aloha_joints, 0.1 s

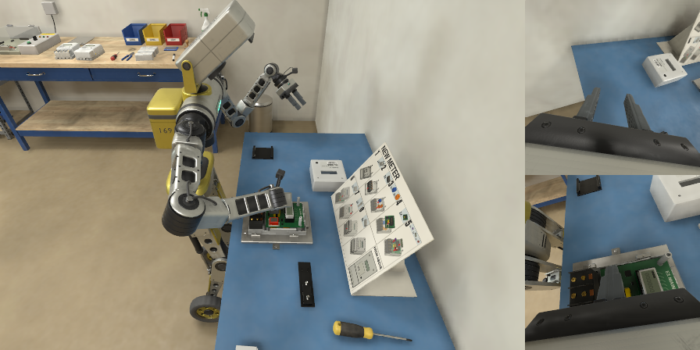R joints 79 86 -104 123 -59 48 -75, 309 -214 956, 1 70 -72, 100 0 1, 0. L joints 13 27 27 123 59 -100 159, 442 323 1062, 66 -38 -65, -50 -87 0, 44. Torso joints 469. Base. Camera 282 -1017 1737, -1 77 -64, 100 1 0
[0.230, 0.474, 0.468, 2.154, 1.033, -1.750, 2.767, 0.40, 1.375, 1.494, -1.809, 2.147, -1.032, 0.833, -1.310, 0.00, 0.469, 0.000, 0.000, 0.000]

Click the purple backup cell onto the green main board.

[0.229, 0.474, 0.469, 2.155, 1.033, -1.750, 2.766, 0.40, 1.406, 1.515, -1.775, 2.178, -1.038, 0.880, -1.252, 0.00, 0.469, 0.000, 0.000, 0.000]
